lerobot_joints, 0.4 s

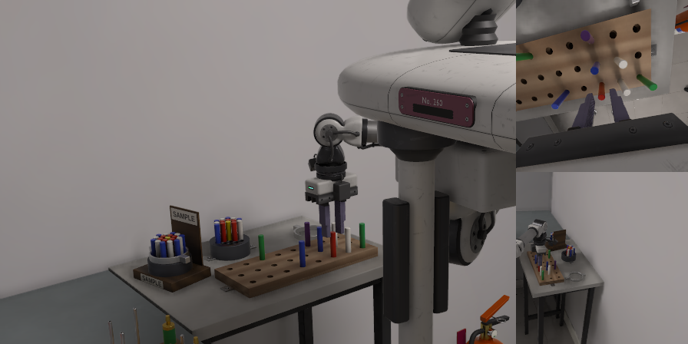R joints 63 100 -79 121 -75 94 -131, 641 -5 85, 0 0 -100, 19 -98 -1, 28. Torso joints 582. Camera -629 677 576, 90 -36 -24, -39 -92 -6
{"j1.pos": 63.0, "j2.pos": 100.4, "j3.pos": -78.7, "j4.pos": 121.2, "j5.pos": -75.0, "j6.pos": 93.9, "j7.pos": -131.1, "grip.pos": 26, "t1.pos": 581.6}

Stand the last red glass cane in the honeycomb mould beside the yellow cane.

{"j1.pos": 63.0, "j2.pos": 100.4, "j3.pos": -78.7, "j4.pos": 121.2, "j5.pos": -75.0, "j6.pos": 94.0, "j7.pos": -131.1, "grip.pos": 0, "t1.pos": 581.6}
